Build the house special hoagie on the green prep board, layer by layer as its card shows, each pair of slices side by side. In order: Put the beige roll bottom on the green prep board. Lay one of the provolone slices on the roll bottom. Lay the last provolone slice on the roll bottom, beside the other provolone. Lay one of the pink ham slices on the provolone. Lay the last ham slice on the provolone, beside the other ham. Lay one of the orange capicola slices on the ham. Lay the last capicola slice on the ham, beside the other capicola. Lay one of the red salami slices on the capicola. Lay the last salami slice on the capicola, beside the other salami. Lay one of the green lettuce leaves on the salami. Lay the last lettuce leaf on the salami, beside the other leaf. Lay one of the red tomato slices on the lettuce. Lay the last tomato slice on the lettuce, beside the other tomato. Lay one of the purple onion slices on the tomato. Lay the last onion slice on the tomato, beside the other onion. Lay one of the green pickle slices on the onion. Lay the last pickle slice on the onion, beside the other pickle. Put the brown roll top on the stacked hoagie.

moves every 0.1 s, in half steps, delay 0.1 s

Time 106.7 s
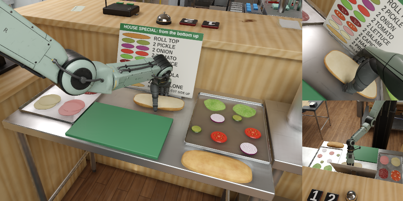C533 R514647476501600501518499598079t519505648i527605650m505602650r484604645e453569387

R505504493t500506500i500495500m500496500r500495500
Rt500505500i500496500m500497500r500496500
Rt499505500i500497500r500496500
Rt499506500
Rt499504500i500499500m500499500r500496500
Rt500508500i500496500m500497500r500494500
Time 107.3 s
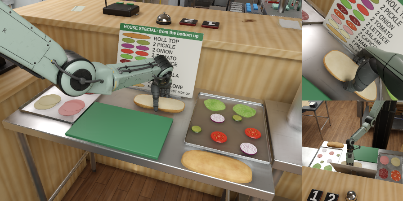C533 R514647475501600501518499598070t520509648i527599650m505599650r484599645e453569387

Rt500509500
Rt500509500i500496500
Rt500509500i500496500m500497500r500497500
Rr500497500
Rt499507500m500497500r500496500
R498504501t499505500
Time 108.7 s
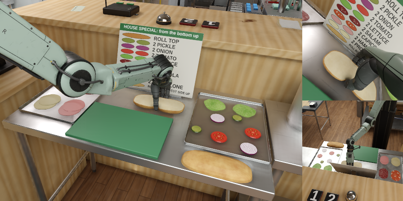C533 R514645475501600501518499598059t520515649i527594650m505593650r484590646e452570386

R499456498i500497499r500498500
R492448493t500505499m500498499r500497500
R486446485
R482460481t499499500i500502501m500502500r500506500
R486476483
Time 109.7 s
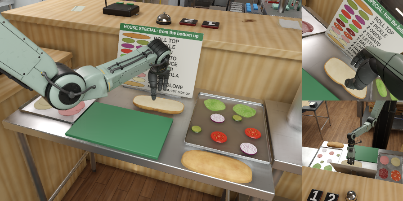C533 R511631471501600501518499598056t519518649i527594650m505594650r484594646e447576381

R503506500t500493500i500507500m500507500r500507500
R503510500500502500500t500490500i500510500m500510500r500510500
R504510502500504500500t500489500i500510499m500510500r500510500
R504512502500504500500t500489500i500510499m500510500r500511500
R504512502500504500500t500489500i500510500m500510500r500511499
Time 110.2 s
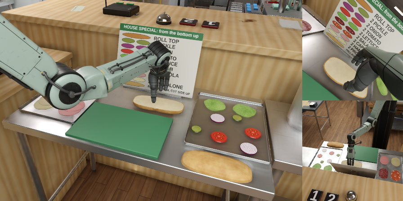C533 R512634471500600501521499598084t519505649i527608650m505608650r484608646e447575381

R506512501500504500500t500490500i500510500m500510500r500510499
R506512501500504500500
R504512502500506500500r500503500
R504510502
R504510502500504500500
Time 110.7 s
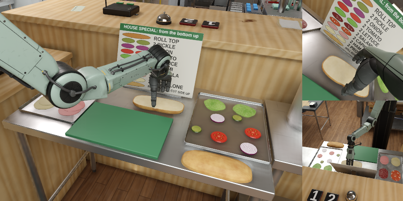C533 R513637471500600501525499597103t519495649i527617650m505617650r484618645e448575382

R504510502500504500500
R504510502502504499500
R504510502500504500500
R503512500500504500500
R504514502
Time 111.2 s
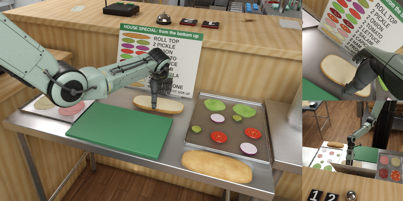C533 R514640472500600501529499596104t519495649i527617650m505617650r484619645e448574382

R500520500
R500520500
R499522498
R500520500
R500518500
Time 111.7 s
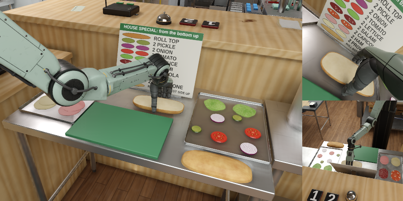C533 R514646472500600501529499596104t519495649i527617650m505617650r484619645e449574383

R500512500
R500506500
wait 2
Rt500503500i500496500m500496500r500496500
Rt500506500i500492500m500493500r500492500
Rt500509500i500490500m500490500r500490500
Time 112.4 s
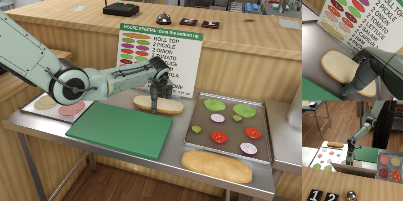C533 R514647472500600501529499596102t519495649i527616650m505617650r484617645e449574383

Rt500511500i500490500m500489500r500490500
Rt500512500i500490500m500489500r500490500
Rt500512500i500490500m500489500r500489500
Rt500512500i500495500m500495500r500495500
Rt500505500i500496500m500495500r500495500
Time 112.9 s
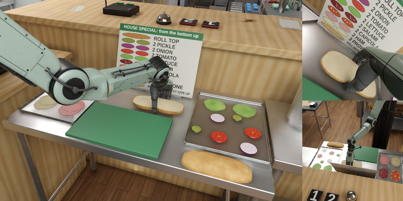C533 R514647472500600501529499596072t519508649i527599650m505599650r484600645e449573383

Rm500499500r500494500
Rt501507500i500495500m500497500r500493500
Rt500508500i500495500
Rt500509500i500495500m500497500
Rt500509500i500495500m500497500r500496500
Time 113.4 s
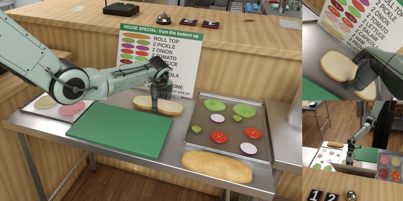C533 R514647472500600501529499596065t520511649i527595650m505596650r484594645e449573383

Rm500497500r500496500
Rt500509500i500496500m500496500r500495500
R500502500i500496499
R500500500m500497499r500496500
R500496500i501496499m500497499r500496500
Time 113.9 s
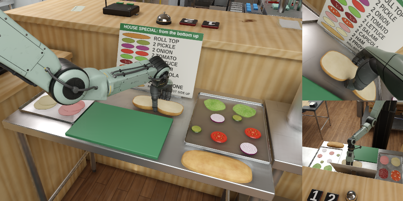C533 R514647472500600501529499596056t520516649i527590650m505592650r484589646e449574383

R500490500t500504499i501498500
R500484500r500497500
R500480500t500502500r500497500
R498478501
R500476500t500502500
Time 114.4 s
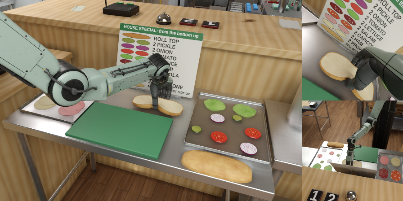C533 R514643472500600501529499596053t520517649i528589649m505590649r483586646e448574382

R499476498m500499501
R498476497t500502500
R496482495
R498492497r500498500
hold
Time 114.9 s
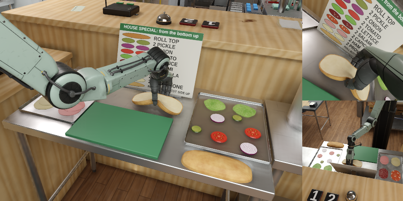C533 R514638471501600501529498596053t520517649i528589649m505589650r483585646e447576381

hold
hold
R491490492
R480480478
R465478461
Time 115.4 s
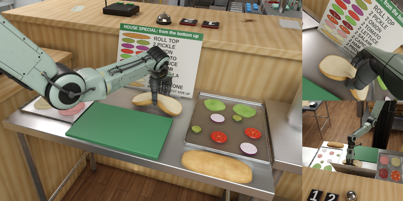C533 R512636470500600501529499596053t520517649i528589649m505589650r483584646e445578379

R452480449
R443488440498500501500
R440494436
R438498434
R438500434
